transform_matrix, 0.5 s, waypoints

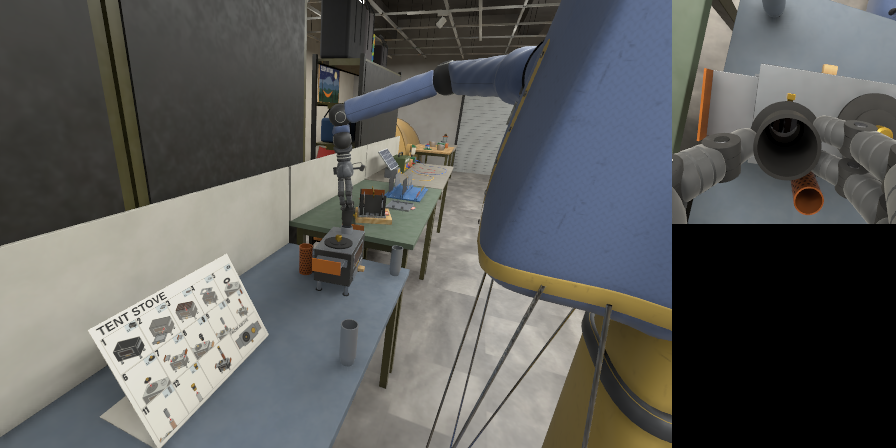R 707 -595 335, -16 -2 -99, -25 97 2, 40, tips 0 -31 176, 15 31 178, -15 32 178. Base. Camera 182 664 721, 39 -85 -34, -90 -43 5
matrix: -0.955 -0.253 -0.155 0.707 -0.252 0.967 -0.024 -0.595 0.156 0.017 -0.988 0.335; gripper: 0.040; thumb: 0.000 -0.031 0.176; index: 0.015 0.031 0.178; middle: -0.015 0.032 0.178
base: 0.000 0.000 0.000

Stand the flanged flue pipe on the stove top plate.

matrix: -0.952 -0.261 -0.161 0.707 -0.260 0.965 -0.027 -0.595 0.162 0.016 -0.987 0.323; gripper: 0.026; thumb: 0.000 -0.005 0.166; index: 0.015 0.010 0.172; middle: -0.015 0.010 0.172
